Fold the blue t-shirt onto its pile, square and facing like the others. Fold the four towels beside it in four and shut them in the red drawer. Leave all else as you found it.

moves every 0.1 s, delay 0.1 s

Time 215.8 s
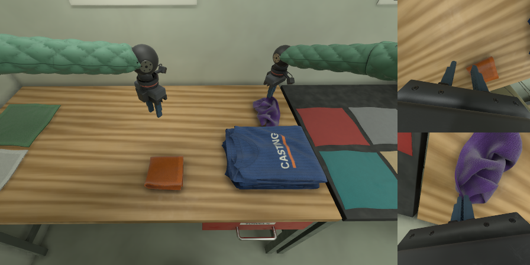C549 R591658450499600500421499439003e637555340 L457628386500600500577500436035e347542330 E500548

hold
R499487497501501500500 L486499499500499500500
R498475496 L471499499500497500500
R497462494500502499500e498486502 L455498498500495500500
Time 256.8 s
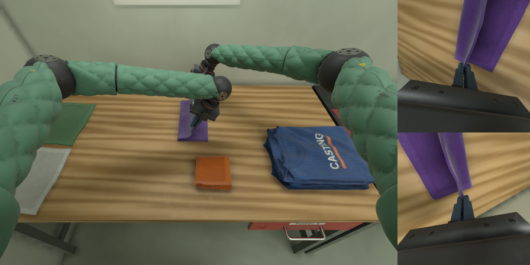C549 R493654454452588500412452500003e594568358 L493654392452588500588548500004e400571357 E500548

R518516499500500514500 L518516499500500513500e560487513
R518517499500501513500 L518517499500500513500e559490509
R516518499500500512500 L516517499500500511500e556496506
R515518499501500511500 L515518498500500510500e552506503
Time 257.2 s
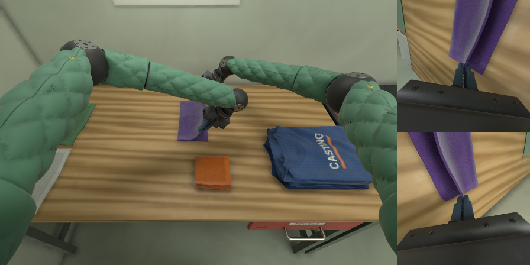C549 R500661454436577500423436501003e603581353 L501662392436577500577564500004e422564363 E500548

R510516497500500508500 L511515499501500508500e539514500
R508510499500500506500 L508511499501501506500
R502503499 L503504499
hold
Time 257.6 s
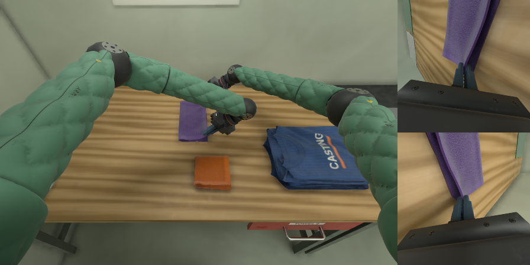C549 R504668454428570500430428500003e606591349 L505667392428569501569572500004e437565363 E500548

hold
hold
hold
hold
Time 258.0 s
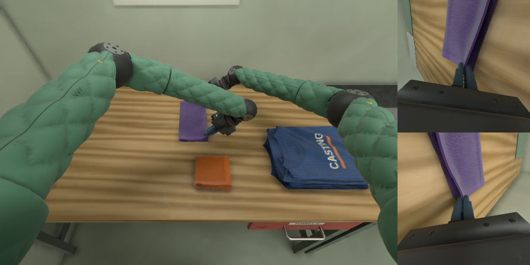C549 R505668454428569500431428500003e606592348 L505668392428569501569572500004e438566364 E500548

R498498499 L499499499
L498499499
hold
hold
hold
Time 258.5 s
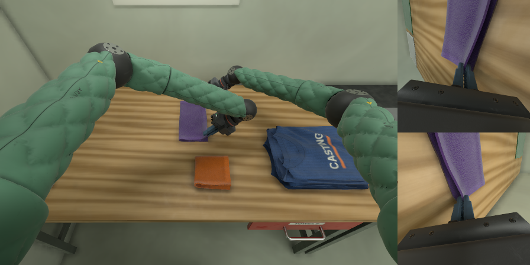C549 R504668454428569500431428500003e606592348 L505668392428569501569572500004e438566363 E500548

R499497499500501500514 L499498499500500500513
R499496499500501500519 L499497499500499500518
hold
L499498499500500500500
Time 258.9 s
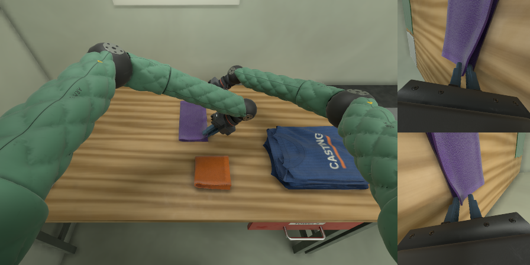C549 R504667454428569500431428501022e606592348 L505667392428569500569572500021e438566363 E500548

hold
R500497499 L501497499500500499500
R506491499500500496500 L507492499500500496500
R513485499500500491500 L514485499500500492500
R517479499501499488500 L515480499500500488500
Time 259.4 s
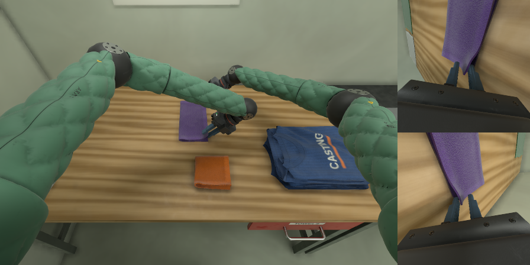C549 R505667454429571500429429501022e607591348 L506666392429571500571571500022e437566363 E500548

R516480498501499488503e495474510 L510479499500501486500
R512482499502498489500e492478509 L501481502498502486500
R508485500503496491505 L492484504497504487504
R506488499504493492500 L484486507496507488500
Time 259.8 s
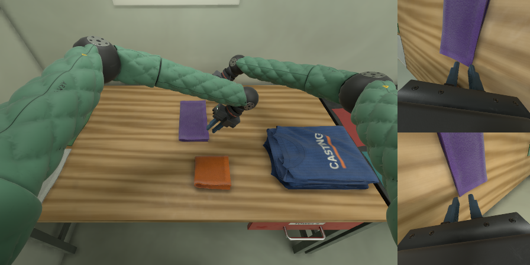C549 R511659454441581501419441499025e610578351 L510659393443582500582557498022e429562364 E500548

R505489499505491493503 L480487508495510489508
R504489499507489494500 L477487511494512489500e464494495
R504491498507487495503 L474488512494513490503
R504490499508485495500 L472489514494514490500
